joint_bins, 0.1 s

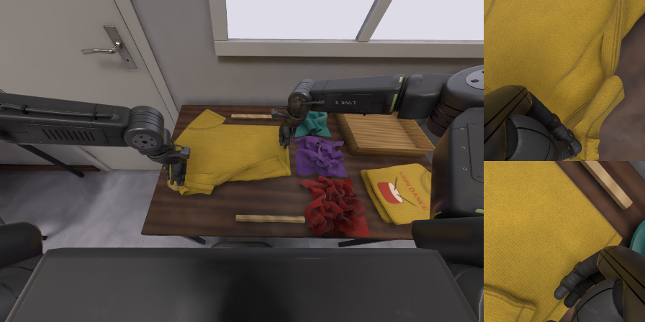R joints 99 37 -118 95 -88 64 -125, 497 -158 826, -54 -2 -84, 84 2 -54, 22, tips 12 22 104, 18 57 105, 3 57 105, -10 57 102, -24 58 92. L joints 113 56 -126 135 87 -69 70, 321 185 869, -60 7 -80, -80 9 60, 0, tips 11 -40 104, 18 -39 104, 5 -46 108, -11 -38 102, -23 -40 91. Torso joints 655. Base. Head 0 58. Camera 123 0 1310, 53 0 -85, 0 -100 0

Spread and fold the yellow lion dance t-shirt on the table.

128 128 128 128 128 128 128 69 128 128 128 128 128 128 128 128 128 128 128 128 128 128 128 125 128 126 130 124 129 131 1 128 128 128 128 128 128 128 128 128 128 128 128 128 128 128 128 128 128 128 128 128
